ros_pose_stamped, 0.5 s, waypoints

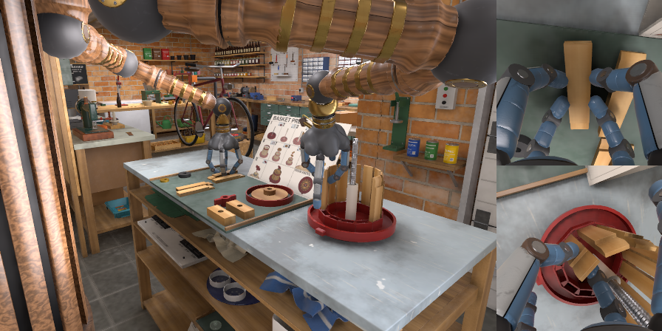R 649 -152 140, 30 15 -94, 45 -89 0, 8, tips 0 -14 178, 115 0 177, 0 14 178, -117 0 176. L 691 421 25, 0 -1 -100, 74 -67 1, 41, tips 0 31 177, 29 -4 177, 3 -29 177, -29 3 177. Base. Camera -117 -721 439, 61 74 -27, 77 -64 -2
right_pose: {position: {x: 0.6494, y: -0.1520, z: 0.1402}, orientation: {x: -0.958, y: -0.229, z: -0.168, w: 0.038}}
right_gripper: {position: 0.0082}
right_thumb: {thumb_x: 0.0000, thumb_y: -0.0140, thumb_z: 0.1779}
right_index: {index_x: 0.1152, index_y: -0.0001, index_z: 0.1773}
right_middle: {middle_x: 0.0003, middle_y: 0.0138, middle_z: 0.1779}
right_ring: {ring_x: -0.1169, ring_y: 0.0000, ring_z: 0.1765}
left_pose: {position: {x: 0.6906, y: 0.4208, z: 0.0248}, orientation: {x: 0.913, y: 0.407, z: -0.001, w: 0.003}}
left_gripper: {position: 0.0406}
left_thumb: {thumb_x: 0.0000, thumb_y: 0.0308, thumb_z: 0.1771}
left_index: {index_x: 0.0293, index_y: -0.0036, index_z: 0.1767}
left_middle: {middle_x: 0.0029, middle_y: -0.0294, middle_z: 0.1765}
left_ring: {ring_x: -0.0288, ring_y: 0.0030, ring_z: 0.1766}
base: {forward: 0.0000, left: 0.0000, turn_left: 0.000}

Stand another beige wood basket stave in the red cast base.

right_pose: {position: {x: 0.6497, y: -0.1520, z: 0.1396}, orientation: {x: -0.958, y: -0.229, z: -0.168, w: 0.038}}
right_gripper: {position: 0.0000}
right_thumb: {thumb_x: 0.0000, thumb_y: -0.0023, thumb_z: 0.1707}
right_index: {index_x: 0.1151, index_y: -0.0001, index_z: 0.1773}
right_middle: {middle_x: 0.0002, middle_y: -0.0024, middle_z: 0.1681}
right_ring: {ring_x: -0.1166, ring_y: 0.0000, ring_z: 0.1766}
left_pose: {position: {x: 0.6903, y: 0.4212, z: 0.0267}, orientation: {x: 0.913, y: 0.407, z: -0.001, w: 0.003}}
left_gripper: {position: 0.0257}
left_thumb: {thumb_x: 0.0000, thumb_y: 0.0219, thumb_z: 0.1728}
left_index: {index_x: 0.0165, index_y: 0.0061, index_z: 0.1709}
left_middle: {middle_x: -0.0046, middle_y: -0.0174, middle_z: 0.1715}
left_ring: {ring_x: -0.0168, ring_y: -0.0045, ring_z: 0.1716}
